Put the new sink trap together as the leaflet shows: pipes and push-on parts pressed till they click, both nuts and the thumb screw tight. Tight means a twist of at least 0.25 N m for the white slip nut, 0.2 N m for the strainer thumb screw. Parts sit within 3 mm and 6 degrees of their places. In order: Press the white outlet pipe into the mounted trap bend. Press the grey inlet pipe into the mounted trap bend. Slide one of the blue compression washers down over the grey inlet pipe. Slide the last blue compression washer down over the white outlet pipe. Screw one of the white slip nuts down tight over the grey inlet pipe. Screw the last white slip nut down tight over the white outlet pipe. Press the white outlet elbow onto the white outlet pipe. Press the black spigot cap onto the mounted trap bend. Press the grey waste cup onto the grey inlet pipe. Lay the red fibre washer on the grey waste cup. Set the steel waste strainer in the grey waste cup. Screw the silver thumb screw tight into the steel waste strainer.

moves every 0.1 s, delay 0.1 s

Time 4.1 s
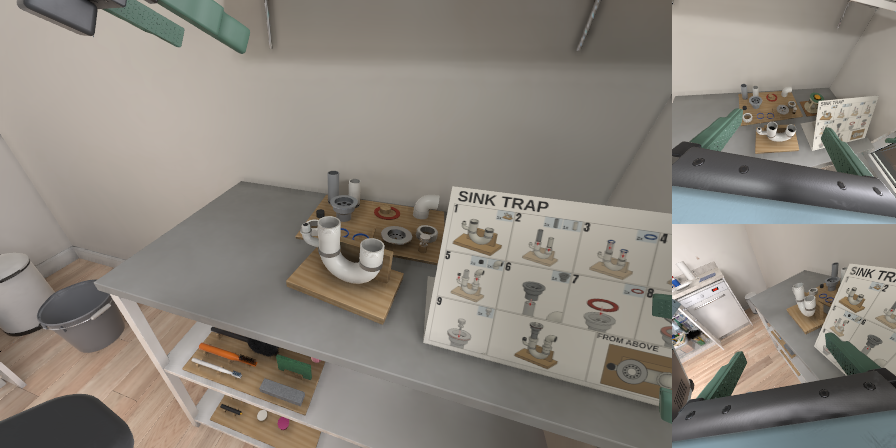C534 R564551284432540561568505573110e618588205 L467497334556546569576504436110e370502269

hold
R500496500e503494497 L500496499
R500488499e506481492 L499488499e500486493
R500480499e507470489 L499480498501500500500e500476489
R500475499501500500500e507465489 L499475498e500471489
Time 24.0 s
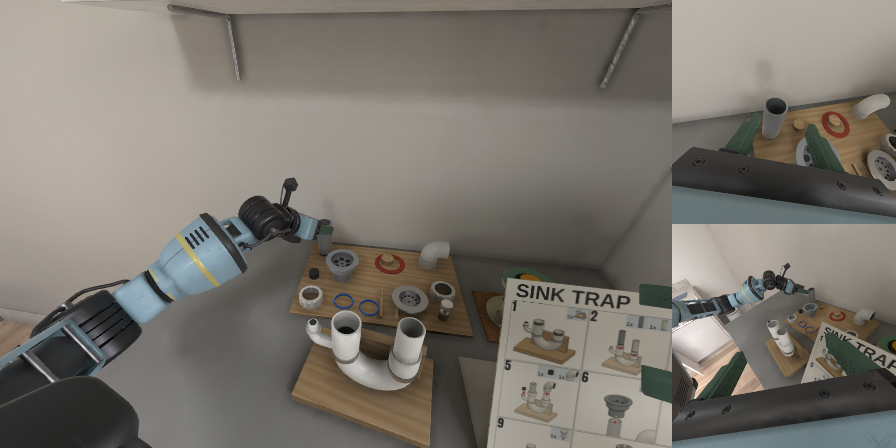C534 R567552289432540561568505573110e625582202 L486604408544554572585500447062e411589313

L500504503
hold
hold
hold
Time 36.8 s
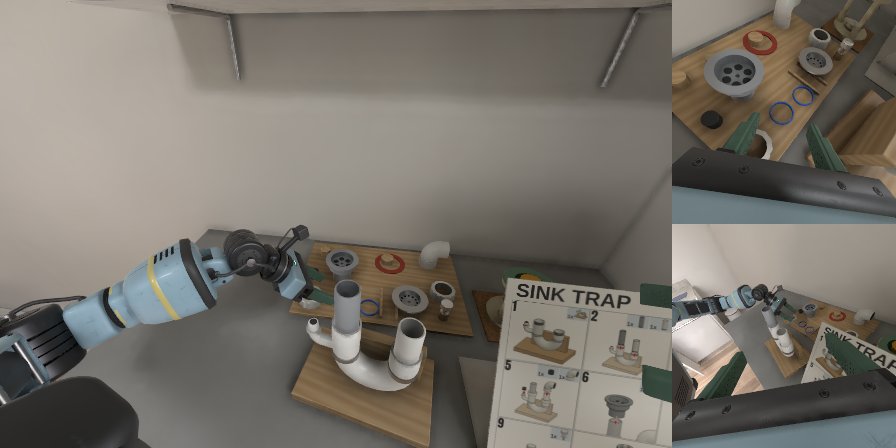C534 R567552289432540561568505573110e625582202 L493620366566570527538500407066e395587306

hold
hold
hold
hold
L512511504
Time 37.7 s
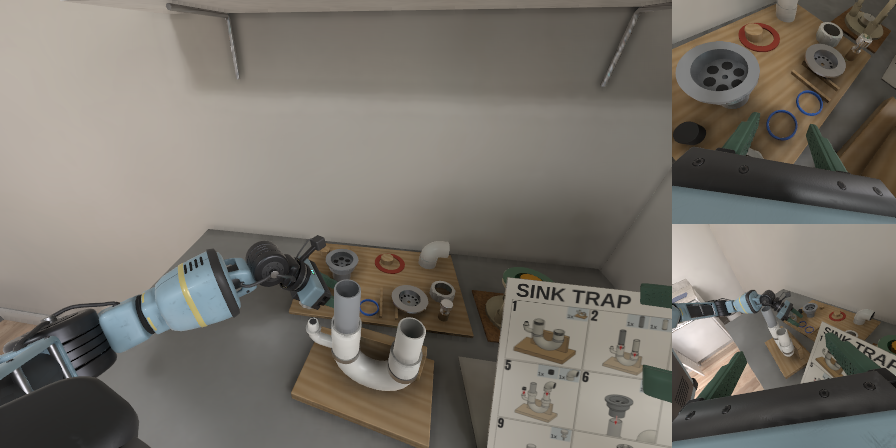C534 R567552289432540561568505573110e625582202 L501628369565571528539500408066e403591308

L506509503
L503504502
hold
hold
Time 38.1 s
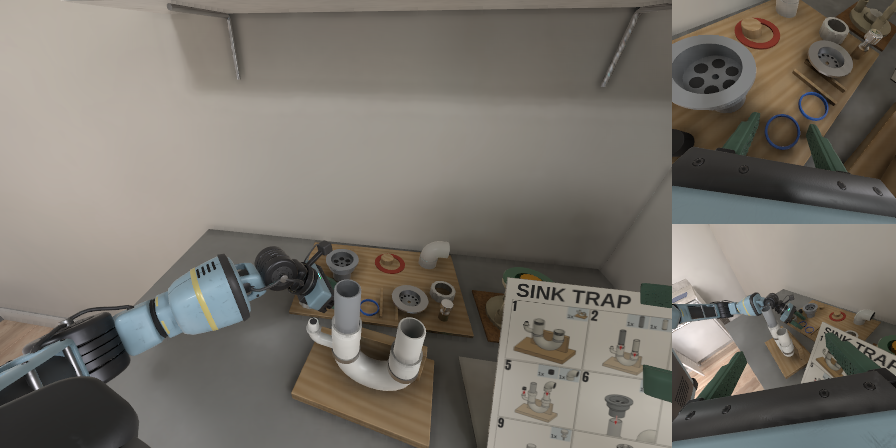C534 R567552289432540561568505573110e625582202 L504632370565570528539500408066e407594308

L500500499500500500479
hold
hold
hold
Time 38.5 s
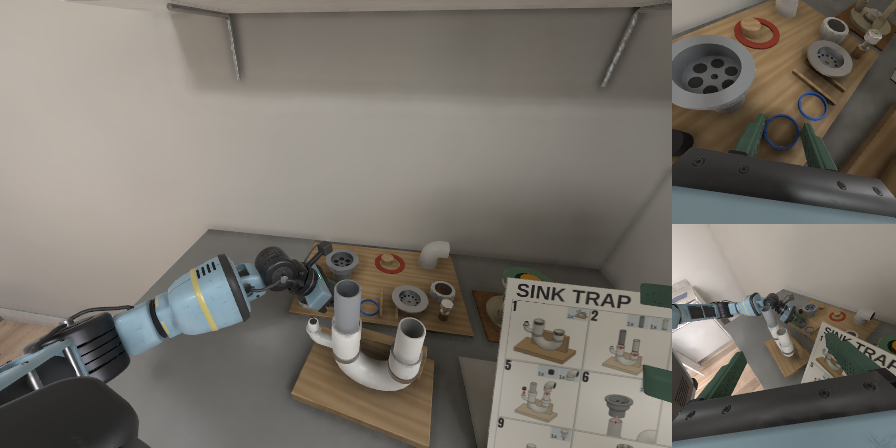C534 R567552289432540561568505573110e625582202 L504632370565570528539500408048e407594308

hold
hold
L494487498500502500496
L487473494500503500500
L481462490500504500500
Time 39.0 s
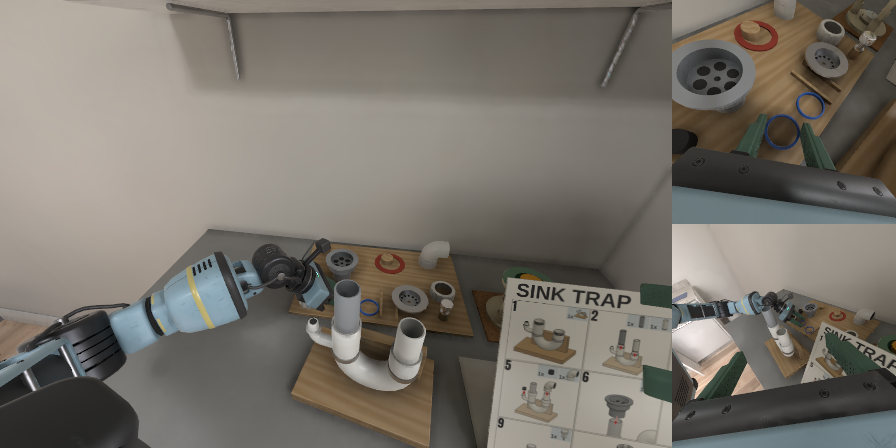C534 R567552289432540561568505573110e625582202 L502628369566570527538500407047e406593308

L478460485500506500500
L478457483500507500500
L481456482499506500500
L485455480499506501500
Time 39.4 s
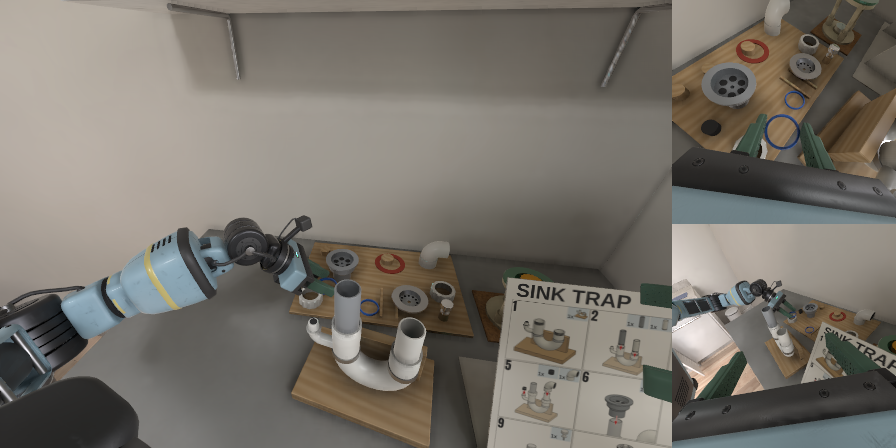C534 R567552289432540561568505573110e625582202 L493610363568570522530500405047e395584308

L488455478500506500500
L492457475500507500500
L496457473500507500500
L501457471500506500500
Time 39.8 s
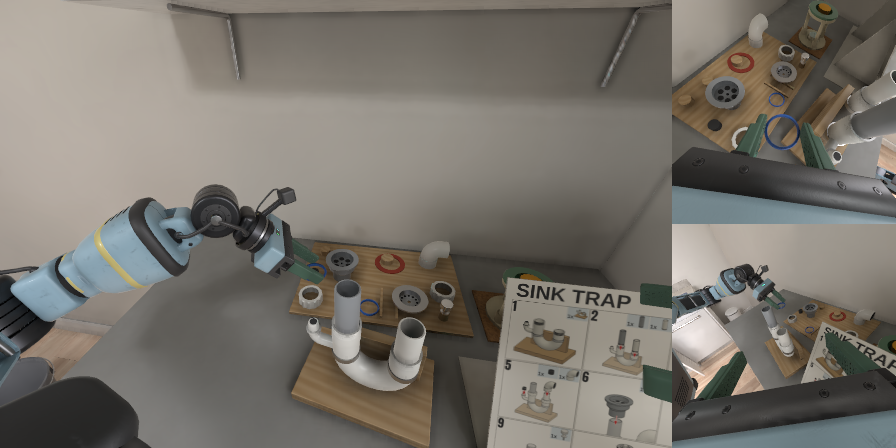C534 R567552289432540561568505573110e625582202 L489590353569570515521501402047e388575307

L507459469499506500500
L513463468499506500500
L518467467500506500500
L523473466500506500500
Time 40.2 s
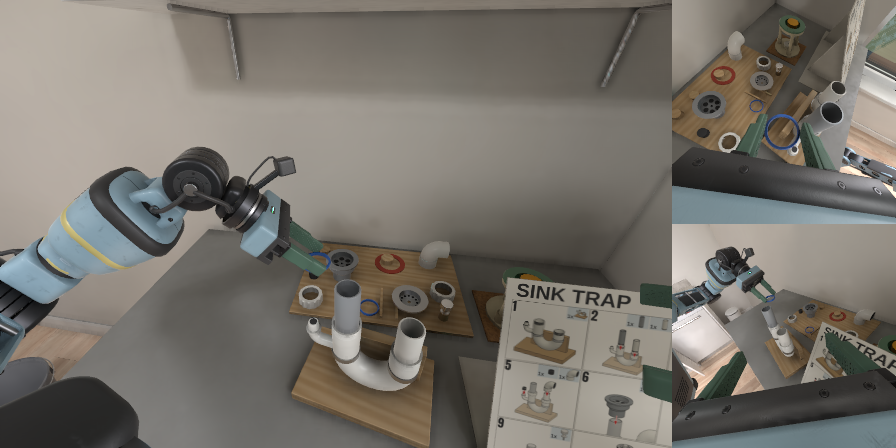C534 R567552289432540561568505573110e625582202 L493573339570570509512500401047e389569310

L526481467500507500500
L524494473500507500500
L517505482500506500500
L509506490
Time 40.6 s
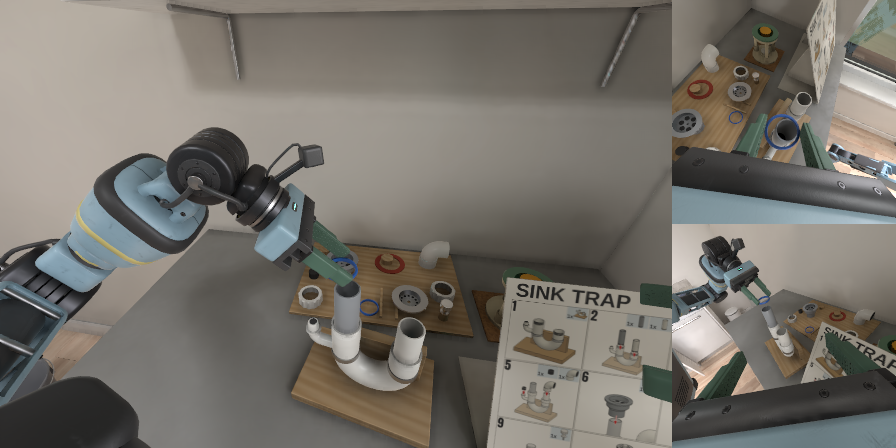C534 R567552289432540561568505573110e625582202 L503567326571571502503500400047e399569317

hold
hold
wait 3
L500500501
hold
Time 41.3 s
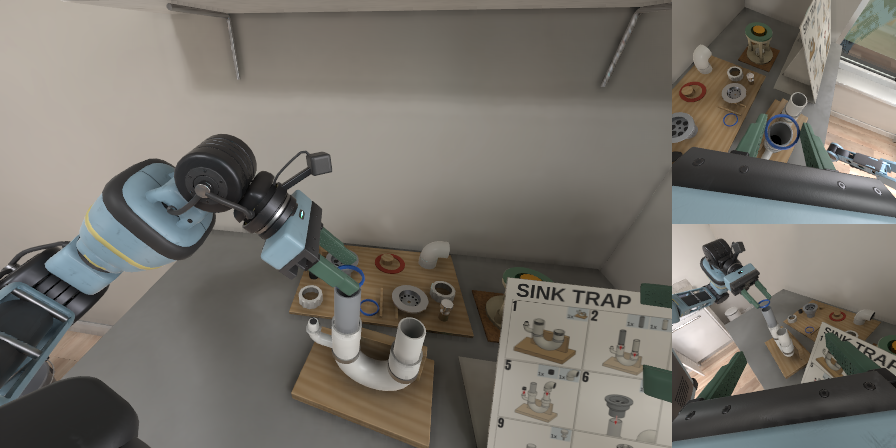C534 R567552289432540561568505573110e625582202 L505568324571571501501500400047e401571317

hold
hold
L501506499
L501512499
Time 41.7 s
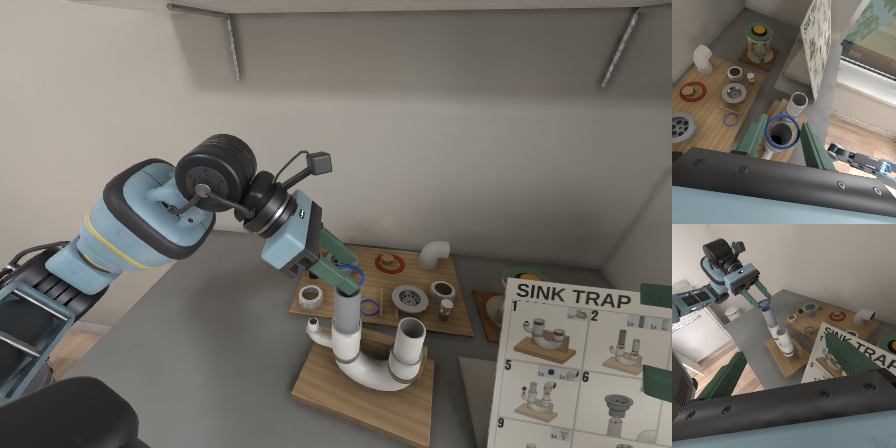C534 R567552289432540561568505573110e625582202 L505568325571571501501500400047e401571317

L500513500
L500510500
L500509500
L500509500
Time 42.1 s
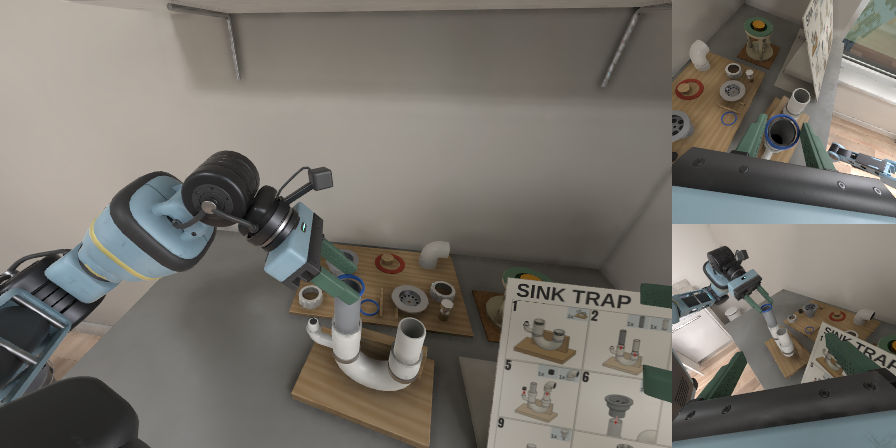C534 R567552289432540561568505573110e625582202 L505573325571571501501500400047e400573316

L500506500
hold
hold
L500513499
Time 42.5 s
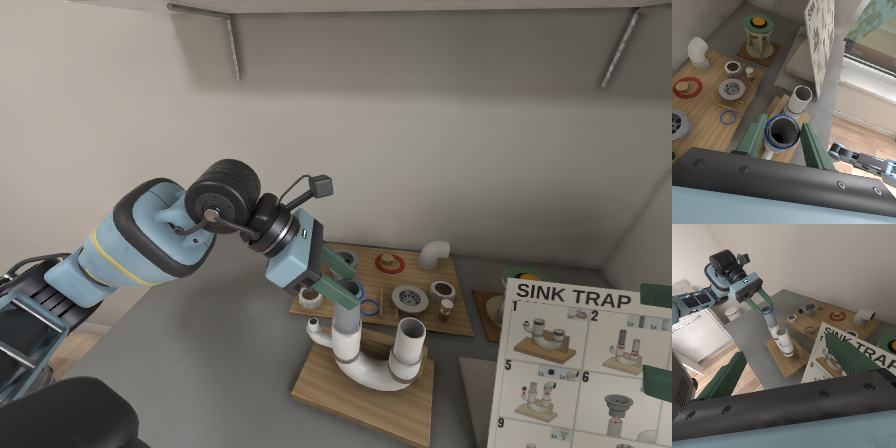C534 R567552289432540561568505573110e625582202 L505576325571571501501500400047e399574315

L500527499
L500533500e490509490
L500530500
L500523500
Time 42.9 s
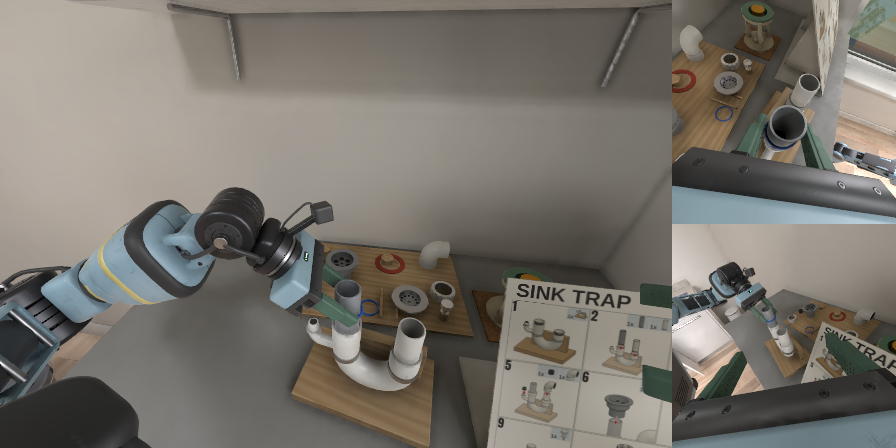C534 R567552289432540561568505573110e625582202 L505587324571571501501500400047e397577312

L500514500
L500506500
L500502500
hold
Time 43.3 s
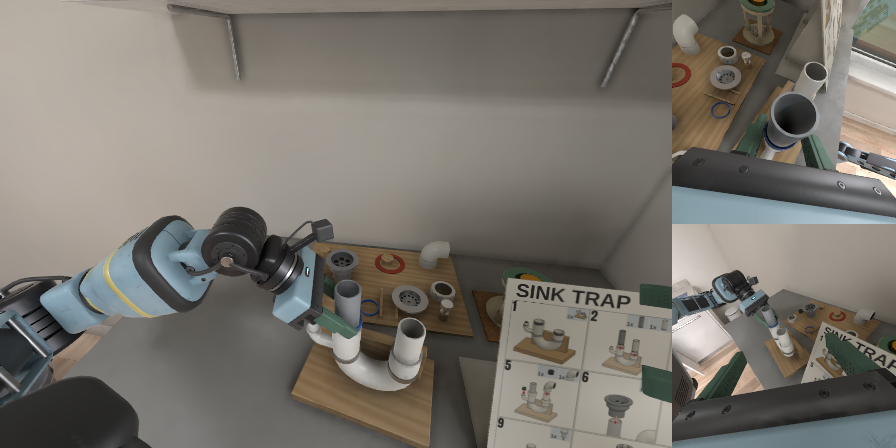C534 R567552289432540561568505573110e625582202 L505592325571571501501500400047e395579310

hold
L500500500500500500516
hold
hold
hold
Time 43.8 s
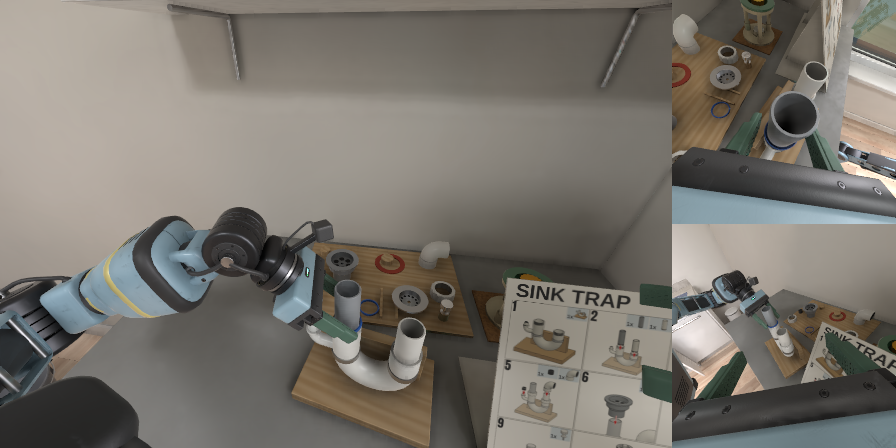C534 R567552289432540561568505573110e625582202 L505592325571571501501500400063e395579310

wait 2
L491487500
L481476502
L471473509500501502500
L466478518499502504500
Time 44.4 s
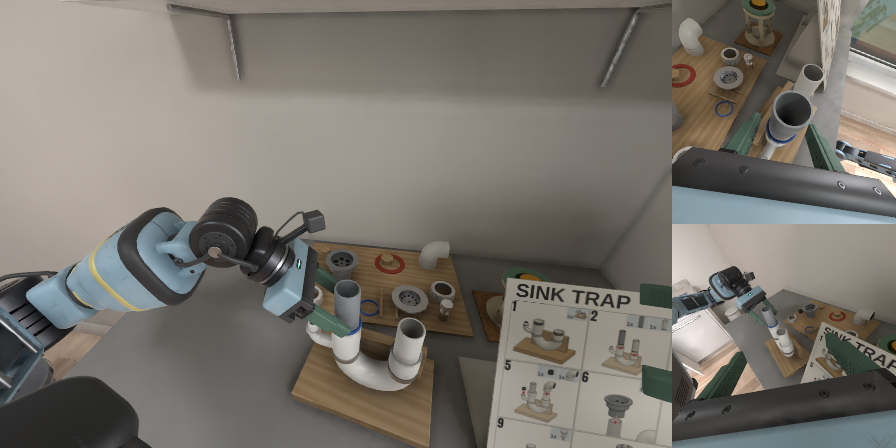C534 R567552289432540561568505573110e625582202 L501587325571571501501501400063e392576310

L467487530499503505500
L472496539500503506503
L481506545501503506500
L493515546501503506500
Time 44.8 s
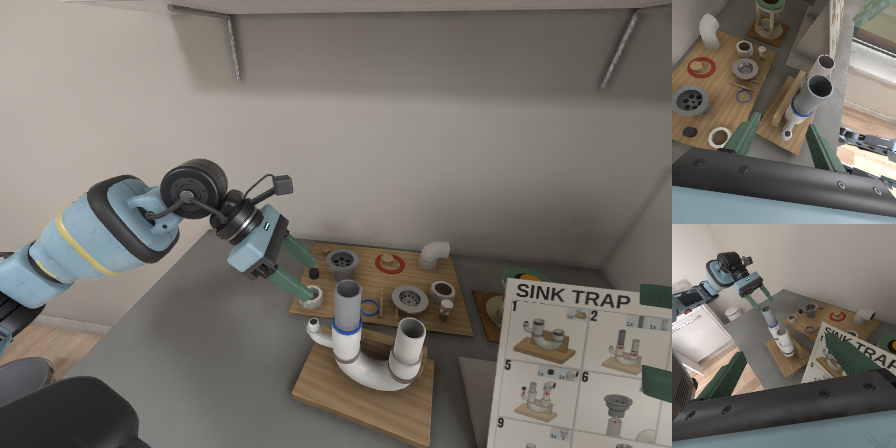C534 R567552289432540561568505573110e625582202 L487580337566576498497500400066e387569308

L507523542501503506500
L519529536501503507500
L528532529501502507500
L534533523501502507500
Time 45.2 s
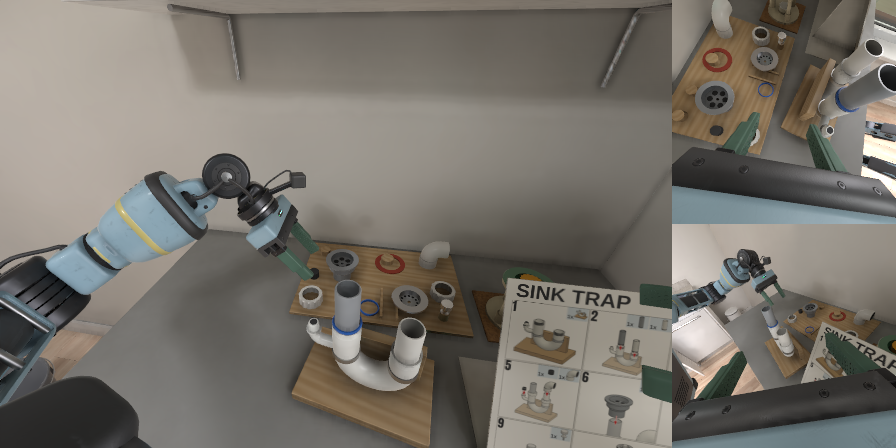C534 R567552289432540561568505573110e625582202 L488590355558581495492500400066e398573315

L537534517501503506500
L538533513502503506500
L537533509502502506500
L535533507502502506500
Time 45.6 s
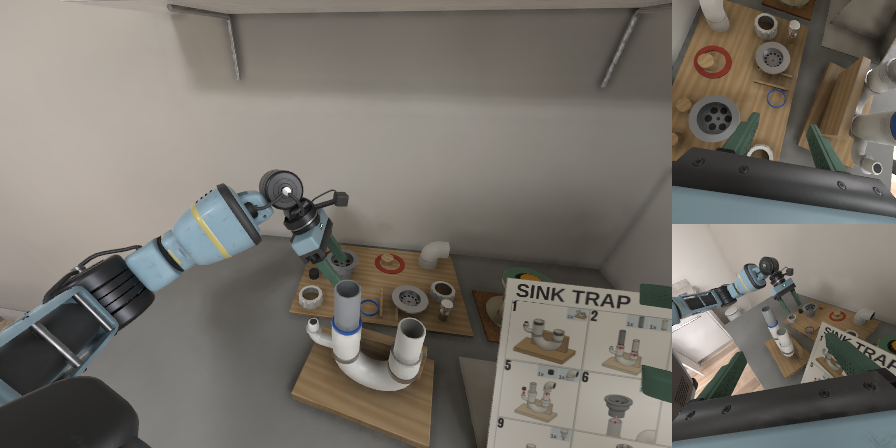C534 R567552289432540561568505573110e625582202 L503604363550586493488499401066e417577321

L527529504502502506500
L519524502502503506500
L509514501
hold
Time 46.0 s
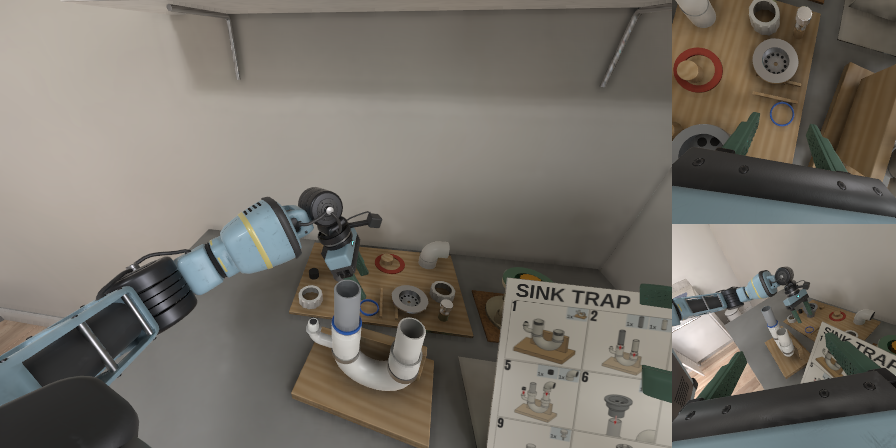C534 R567552289432540561568505573110e625582202 L514617365542590493484500401066e431579323

L500500500
hold
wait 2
L500500499
hold
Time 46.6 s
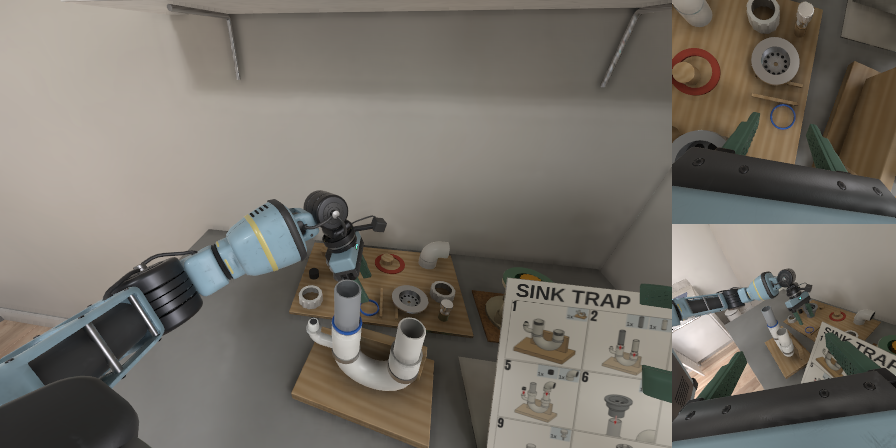C534 R567552289432540561568505573110e625582202 L515618365541591493484500401066e432579323

hold
L501500500
hold
hold
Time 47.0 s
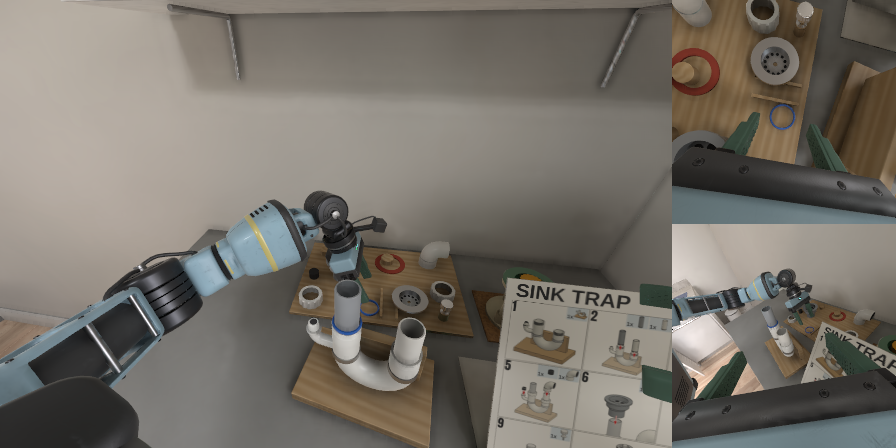C534 R567552289432540561568505573110e625582202 L515618365541591493484500401066e432580323

L504514499
L508528498
L510532497
L509526498
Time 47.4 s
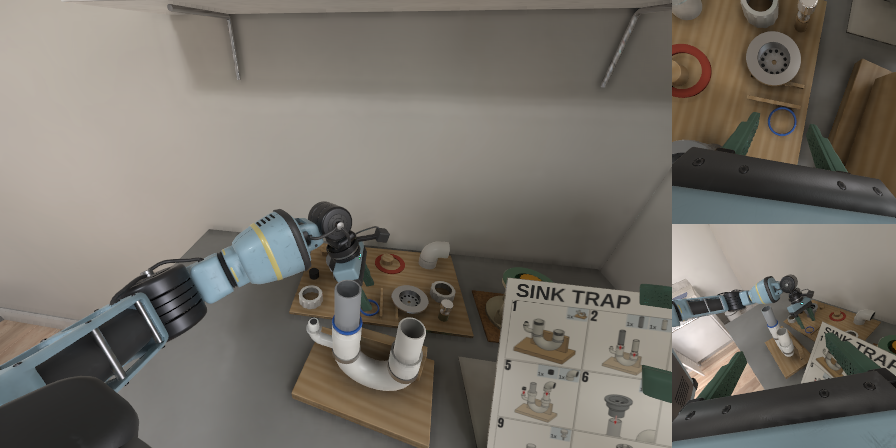C534 R567552289432540561568505573110e625582202 L518625364541591493484500401066e434582322

L507518499
L504512499
L502506499
hold
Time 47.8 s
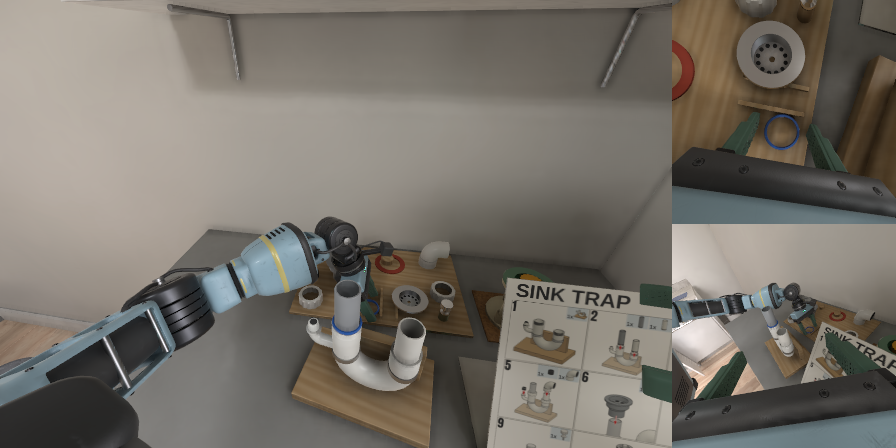C534 R567552289432540561568505573110e625582202 L520633364541591493484500401066e437585320

hold
L500500500500500500479
hold
hold
hold
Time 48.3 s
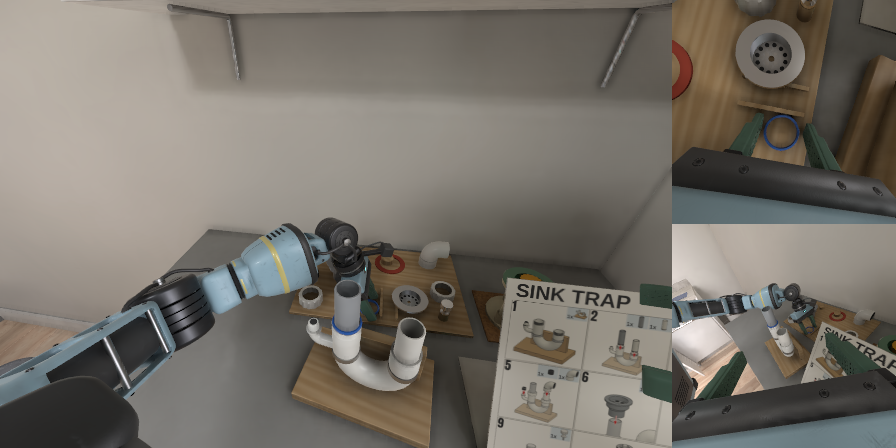C534 R567552289432540561568505573110e625582202 L520633363541591493483500401049e437585320

hold
hold
L498485500500496500496
L495470500500492500500
L494458497500488500500
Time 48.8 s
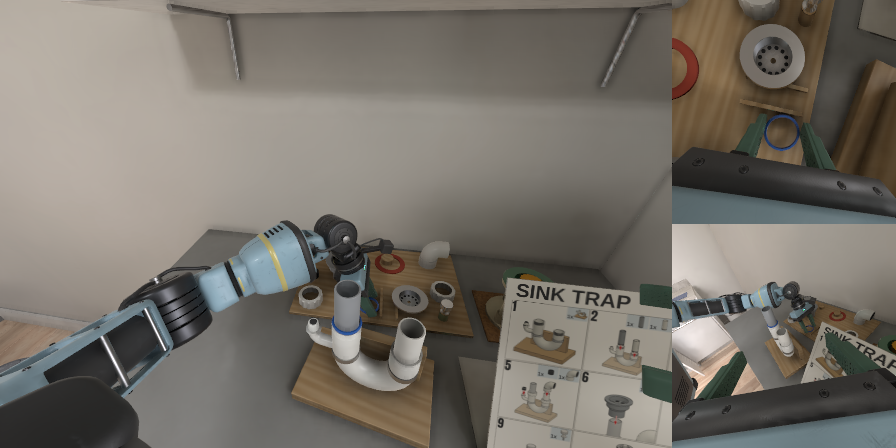C534 R567552289432540561568505573110e625582202 L520628364542591495488500401047e436585320

L495455493500485500500
L497452490500484500500
L499452487499484500500
L500453485499484500500
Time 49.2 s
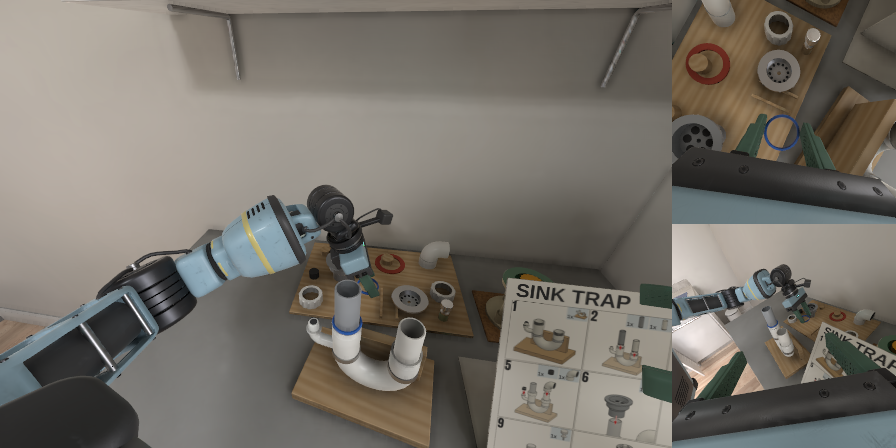C534 R567552289432540561568505573110e625582202 L518608360542591505510500401047e430579323

L502454484500484501500
L503454482500483501500
L504456479500484500500
L504457476500484500500
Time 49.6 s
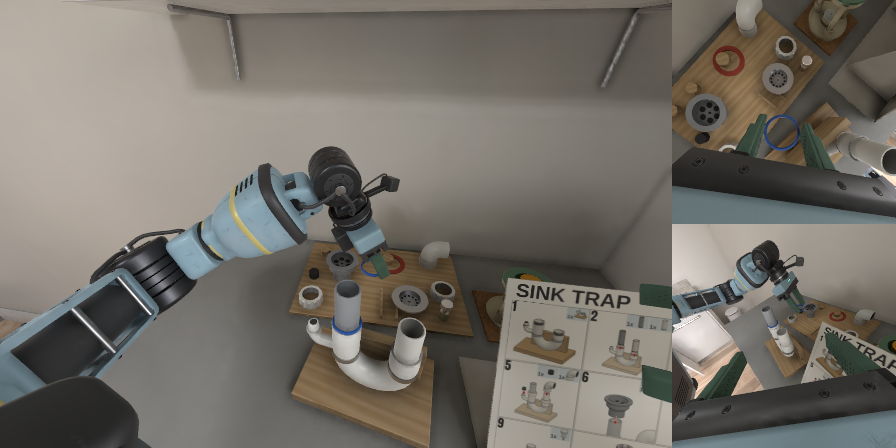C534 R567552289432540561568505573110e625582202 L519588353539591515534500406047e431572325

L505460473500484500500
L507464469500484500500e514472506
L509470465499484500500e511461507
L511483460499483500500e511460505
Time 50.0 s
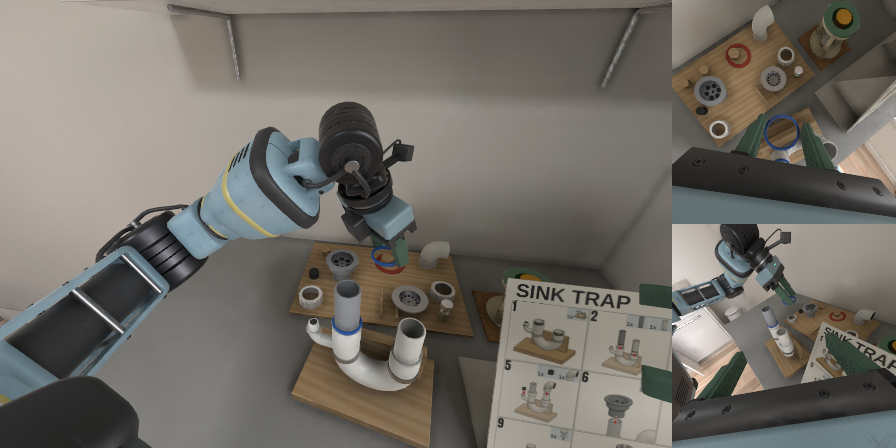C534 R567552289432540561568505573110e625582202 L522571340535591524556501417047e436562328

L512498457499483500500e514465502
L511512461500484500500e514472500
L508525468500484500500e517489499
L505528478499484499500e517498498
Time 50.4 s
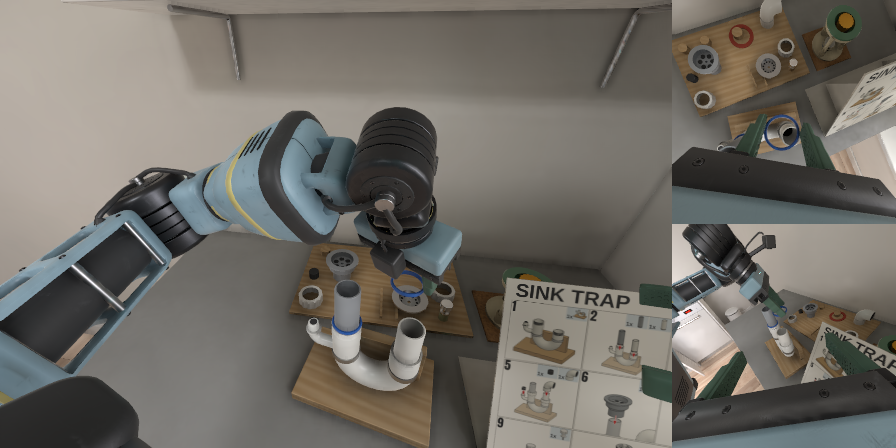C534 R567552289432540561568505573110e625582202 L527572323527591532574501433047e442547329

L503525488499485499500e511498499
L501514495500490500500e505496500
hold
hold
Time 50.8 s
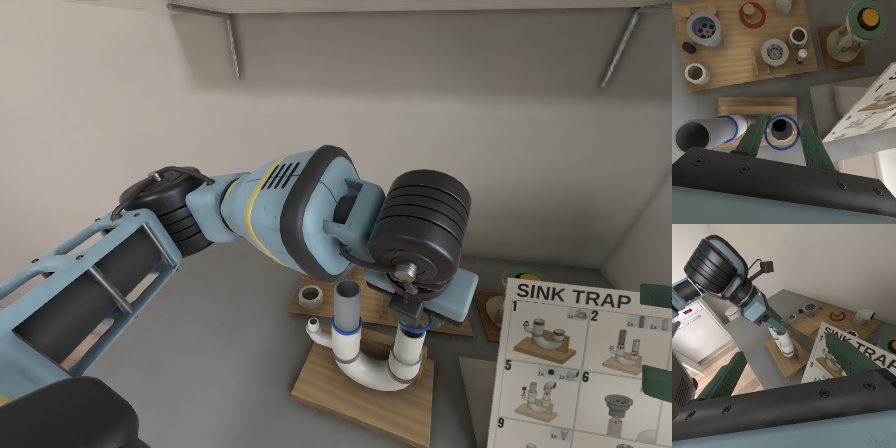C534 R567552289432540561568505573110e625582202 L528580318522591536585500448047e447546329

hold
L501508501
L502514501
L501514500
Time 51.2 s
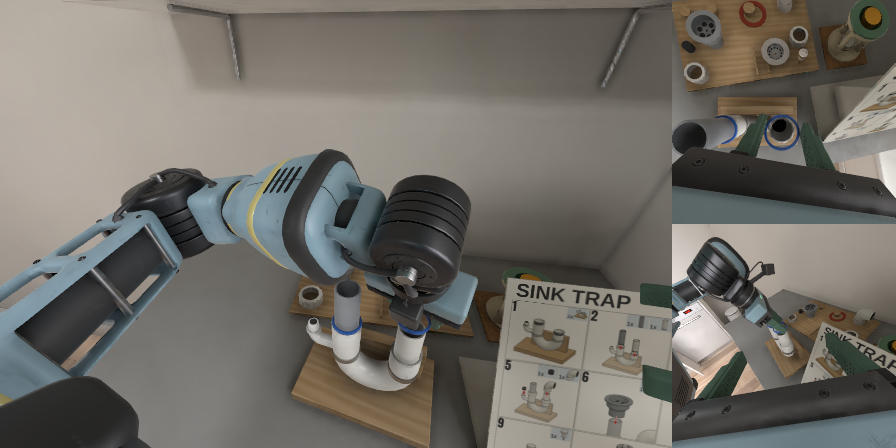C534 R567552289432540561568505573110e625582202 L528582318521591536585500448047e447546329

L501510500
L500509500
L500509500
L500506500
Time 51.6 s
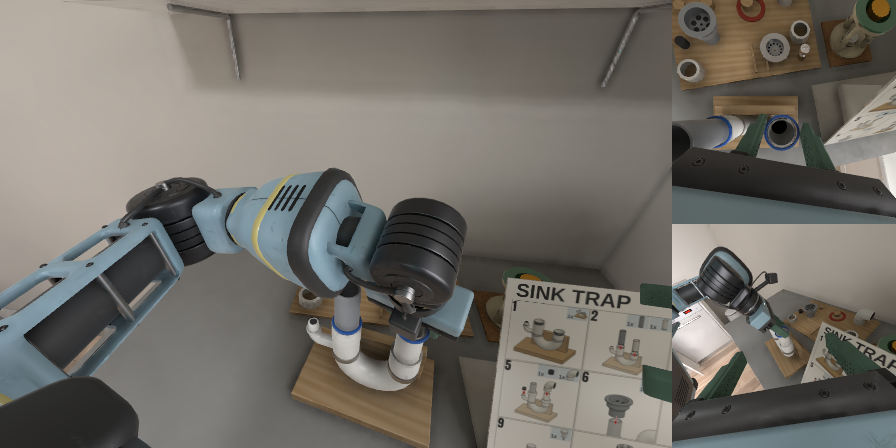C534 R567552289432540561568505573110e625582202 L528587318521591536585500448047e447549329

hold
hold
L500508500
L500517500
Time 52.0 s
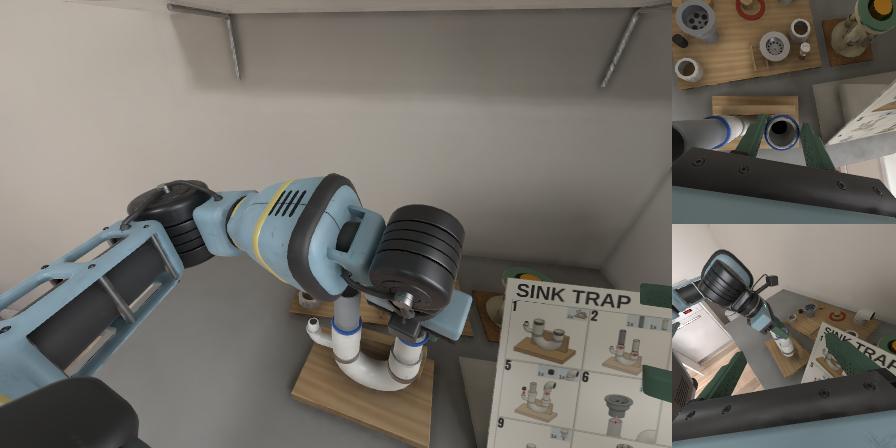C534 R567552289432540561568505573110e625582202 L529588318522591536585500448047e447550329

L500521500
L500520500
L500516500
L500512500
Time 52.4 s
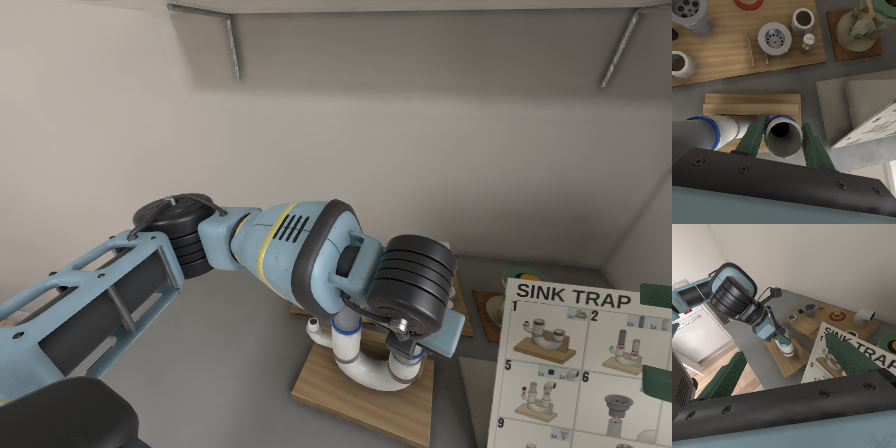C534 R567552289432540561568505573110e625582202 L528597318521591536585501448047e447555328

L500506500
hold
hold
L500500500499500500516
hold
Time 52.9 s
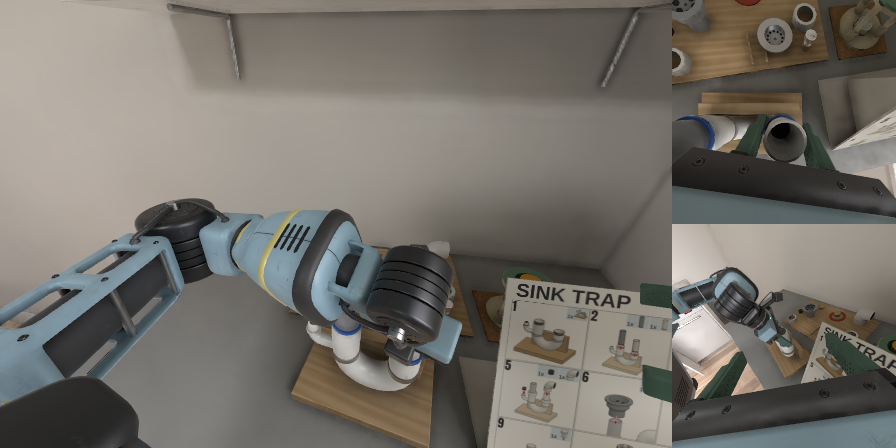C534 R567552289432540561568505573110e625582202 L528599318521591536585501448047e446556328

hold
hold
hold
hold
L499484499
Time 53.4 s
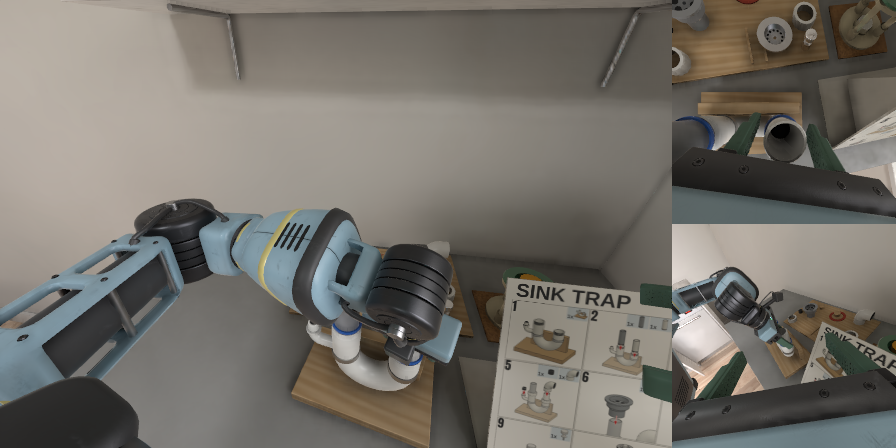C534 R567552289432540561568505573110e625582202 L528599318521591535585500448063e446557328

L499468498
L499457498e503473501
L498454500500499500500
L496458510499495501500e498471500
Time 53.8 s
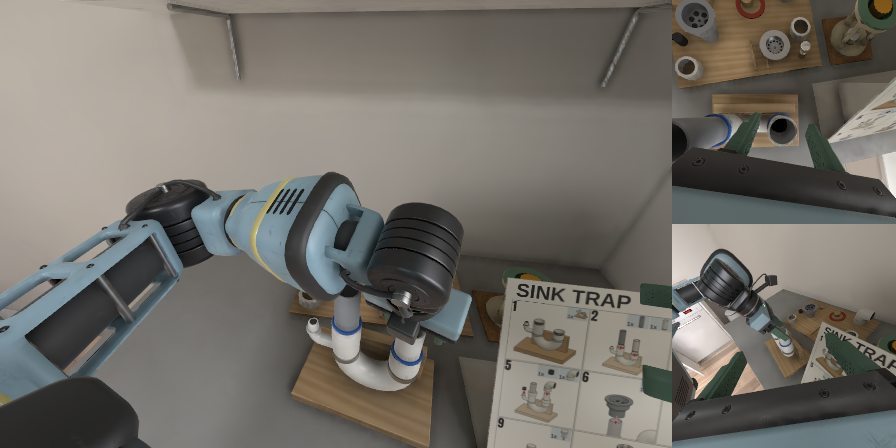C534 R567552289432540561568505573110e625582202 L528585318522591535585500448063e447550329

L493470522497491502500e494471499
L488487535495488503500e487483500
L484502544494485503515e484498501
L480513546494485502500
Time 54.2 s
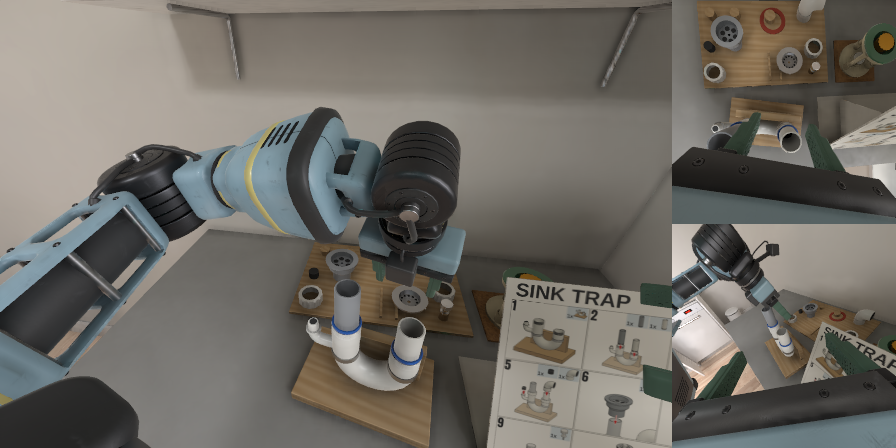C534 R567552289432540561568505573110e625582203 L524575329514594533592500461063e444539329

L478518543495485502500
L476521540495485502500
L474522537494485501500
L472524535494484500500
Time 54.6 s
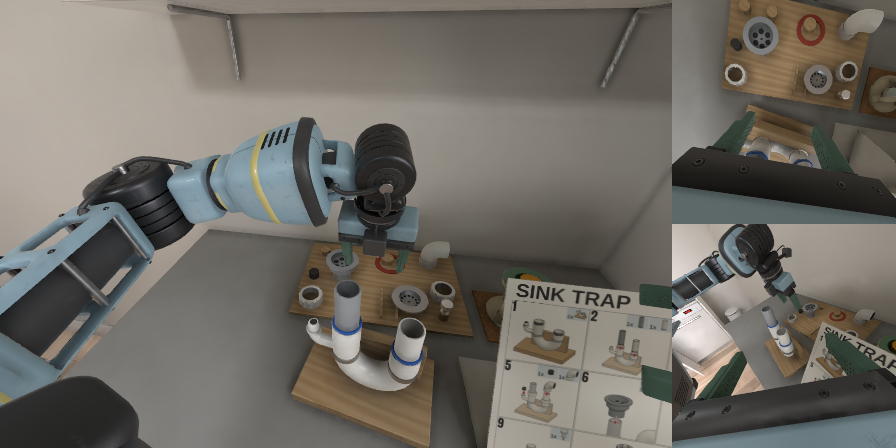C534 R567552289432540561568505573110e625582202 L514583347504596526599500483078e437543329

L470525533494484500500
L469527530494485500500
L468528527494485500500
L468530524494485500500
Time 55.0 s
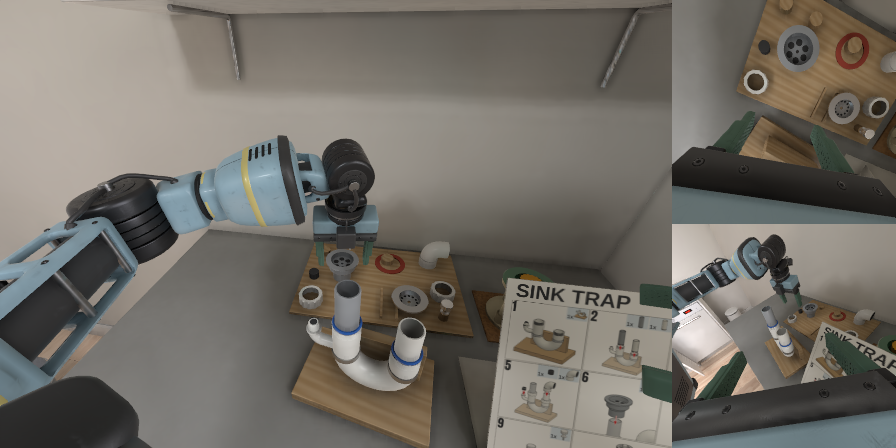C534 R567552289432540561568505573110e625582202 L500594361499599517600500506078e429549329

L468532521494485499500
L470534516494485499500
L473534513494485498500
L481531508494485498500
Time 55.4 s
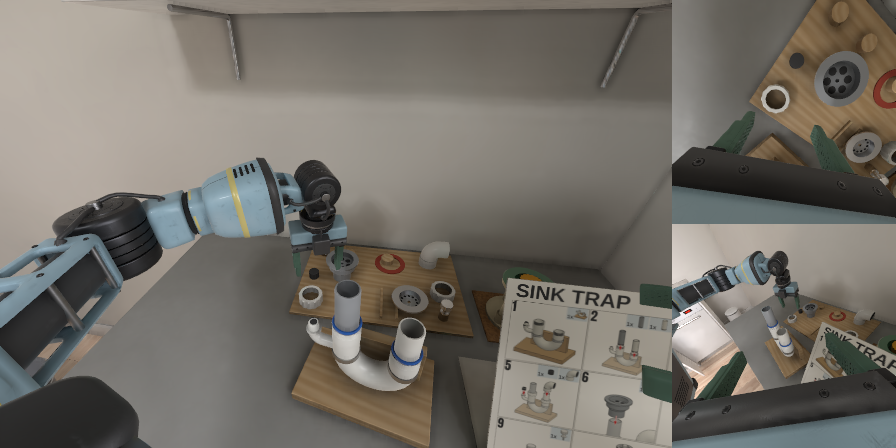C534 R567552289432540561568505573110e625582202 L487609369498600506596500529078e422556327

L489526503495486498500
L496515500497492499500
L499505500499497499500
hold
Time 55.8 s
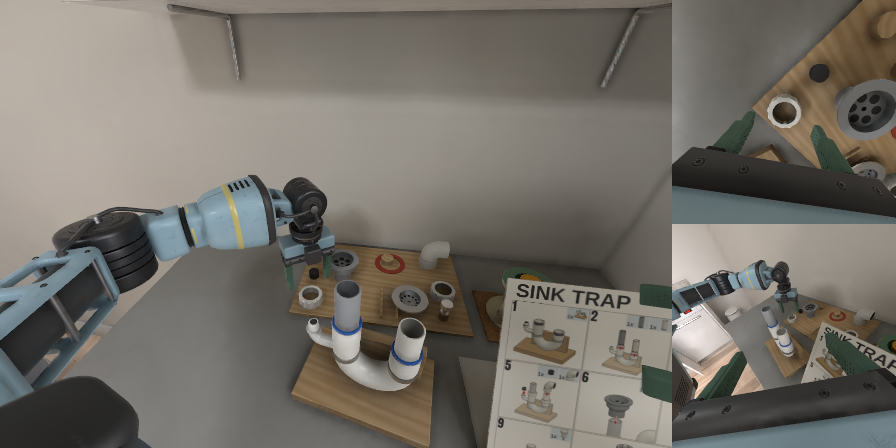C534 R567552289432540561568505573110e625582202 L482618371500600500590500544078e420561326

hold
L500511501e501501500
L499523502
L500525501
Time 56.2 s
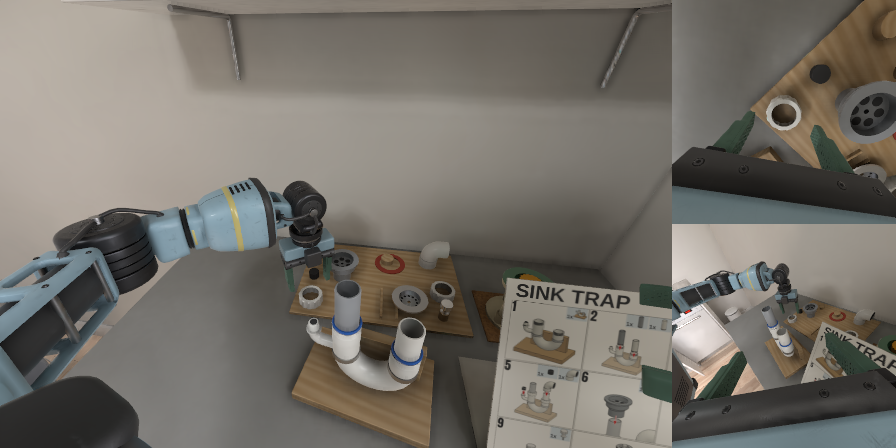C534 R567552289432540561568505573110e625582202 L482621371500600500590500544078e420561326

L500521500
L500515500
L500510500
hold
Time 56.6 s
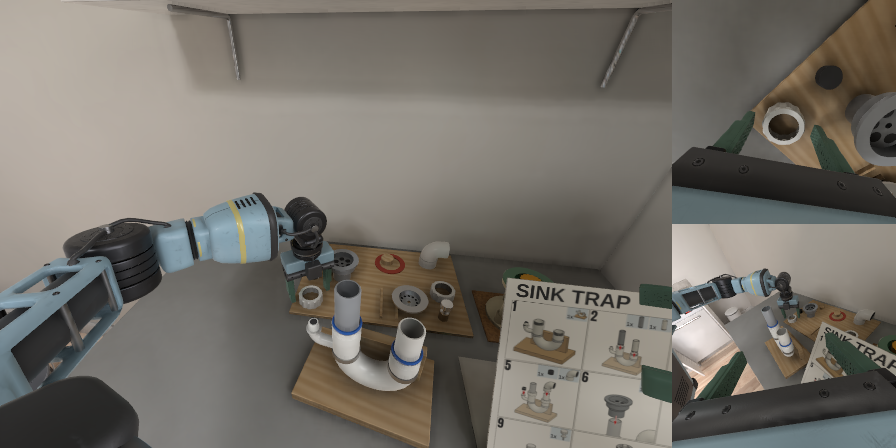C534 R567552289432540561568505573110e625582202 L482630371500600500590500544078e421565326

L500501500
L500500500500500500460
L500500500500500500460
L500500500500500500460
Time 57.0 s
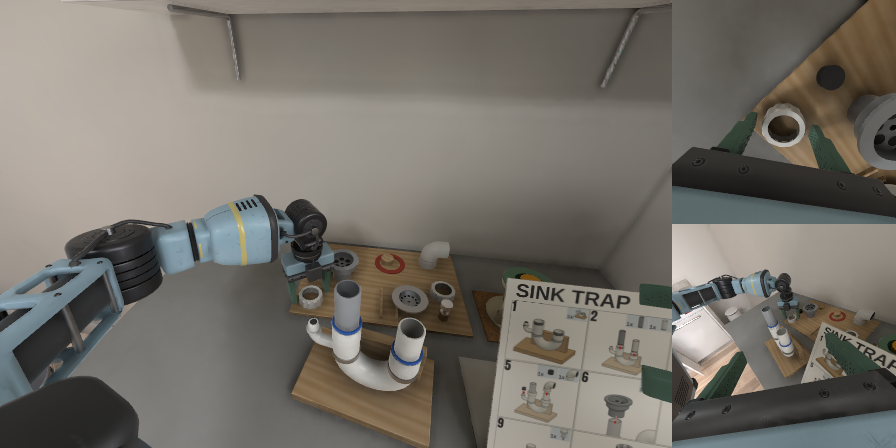C534 R567552289432540561568505573110e625582202 L482630371500600500590500544065e421565326

L500500500500500500460
L500500500500500500490
L500500500500500500490
L500500500500500500490
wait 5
L502485500500498500500
L506468499500496500500
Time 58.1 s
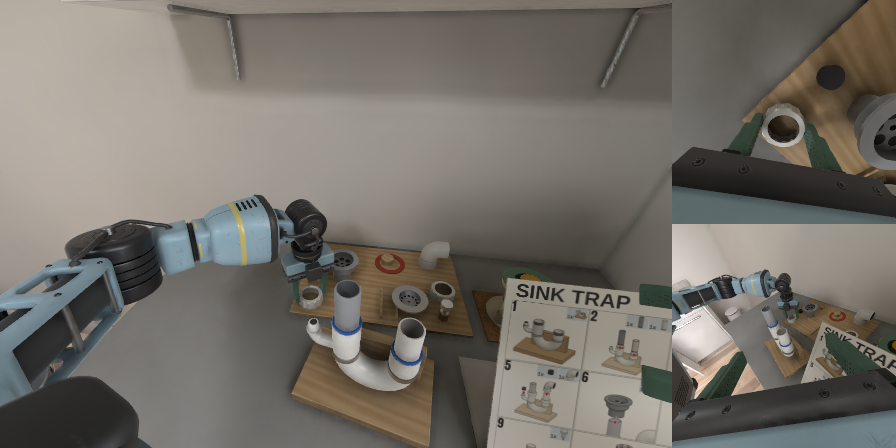C534 R567552289432540561568505573110e625582202 L482630371500600500590500545058e421565326

L514458496500494500500
L521457494500493501500
L527457491500492501500
L530459488500492500500
